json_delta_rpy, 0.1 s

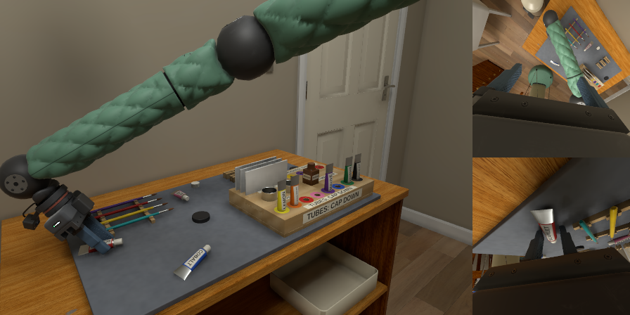R 859 -78 28, -46 -36 -81, 61 -79 0, 32. L 840 -34 625, 0 0 -100, 0 -100 0, 110. Camera 327 302 403, 44 -84 -31, -89 -45 -3

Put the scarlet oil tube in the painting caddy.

{"right": {"rotation": {"roll": 0.0, "pitch": 0.2, "yaw": -0.1}, "grip": 0.26}}
